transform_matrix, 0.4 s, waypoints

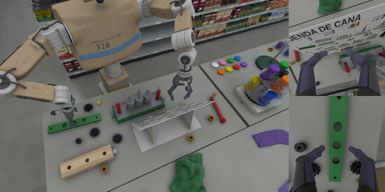R 233 -402 55, -5 -17 -98, -96 28 0, 64, tips 0 -40 146, 0 40 147. L 545 130 276, 24 -11 -97, -43 -90 0, 51, tips 0 34 146, 0 -34 147. Base. Camera 783 -275 944, -43 33 -84, 56 83 3
right matrix: -0.273 -0.961 -0.048 0.233 -0.946 0.277 -0.166 -0.402 0.173 0.000 -0.985 0.055; gripper: 0.064; thumb: 0.000 -0.040 0.146; index: 0.000 0.040 0.147
left matrix: 0.871 -0.431 0.235 0.545 -0.416 -0.902 -0.113 0.130 0.261 0.000 -0.965 0.276; gripper: 0.051; thumb: 0.000 0.034 0.146; index: 0.000 -0.034 0.147
base: 0.000 0.000 0.000

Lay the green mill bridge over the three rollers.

right matrix: -0.281 -0.958 -0.050 0.233 -0.944 0.286 -0.165 -0.404 0.172 0.001 -0.985 0.016
left matrix: 0.871 -0.431 0.235 0.545 -0.416 -0.902 -0.114 0.130 0.261 0.002 -0.965 0.276; index: 0.000 -0.034 0.146
